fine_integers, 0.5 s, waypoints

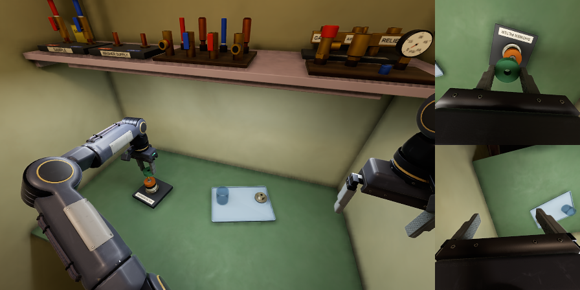R 356 -163 416, 0 0 -100, 0 100 0, 110. L 447 555 170, 0 0 -100, -9 100 0, 48. Base. Camera 51 37 742, 73 33 -60, 41 -91 0
35583,-16332,41604,-17,-31393,24,11000,44725,55523,16996,1387,-31382,14,4817,0,0,0

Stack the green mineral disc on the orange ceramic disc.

35580,-16326,41596,-19,-31407,19,11000,44482,56833,16026,1379,-31393,-52,4467,6,1,0
